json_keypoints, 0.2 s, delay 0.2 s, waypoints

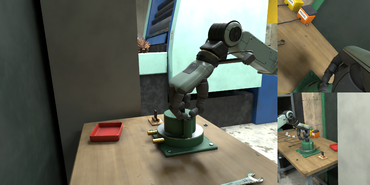R 690 153 916, 2 -10 -99, 98 22 0, 0, tips 22 42 129, 25 69 130, 8 52 82, -13 49 73. Camera 896 643 1110, -14 -97 -21, -99 15 -5
{"arm": {"points": [687.2, 166.0, 1035.3, 680.0, 151.2, 916.0, 699.6, 155.6, 915.9], "thumb": [22.3, 41.6, 128.6], "index": [24.9, 68.7, 130.1], "middle": [7.7, 52.5, 82.0], "ring": [-13.4, 48.6, 73.1]}}

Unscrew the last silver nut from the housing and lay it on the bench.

{"arm": {"points": [682.1, 163.5, 1035.3, 683.6, 148.0, 915.9, 697.9, 162.0, 915.9], "thumb": [23.1, 49.7, 125.6], "index": [25.6, 61.7, 127.1], "middle": [7.7, 53.5, 76.5], "ring": [-13.5, 50.5, 68.1]}}
